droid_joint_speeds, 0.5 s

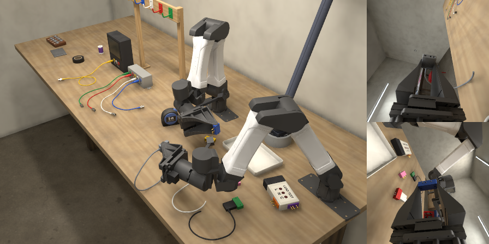R joints 22 4 159 -65 28 90, 255 -35 135, 10 99 -7, 14 5 99, 39. L joints 22 33 122 -68 45 97, 453 -24 140, 39 -92 3, -7 -6 -100, 27. Camera 858 848 888, -39 -73 -56, -87 50 -4

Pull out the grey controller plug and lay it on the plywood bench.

[-0.08, -0.31, -0.01, 0.62, -0.13, -0.37, 0.61, 0.11, -0.28, -0.11, 1.00, 0.08, -0.65, 0.77]
